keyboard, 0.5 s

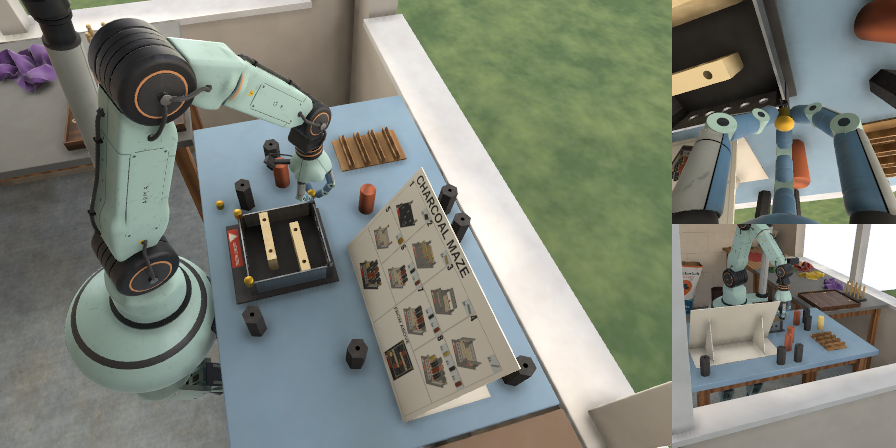R -45 833 634, 1 100 -1, 50 0 86, 13, tips 0 -15 146, 14 8 145, -11 7 144. Base. Camera 932, 1 84 55, 100 -1 0

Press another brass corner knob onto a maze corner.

> f19 w1 x13 thumb 0 5 -4 index -6 -4 -6 middle 6 -4 -5
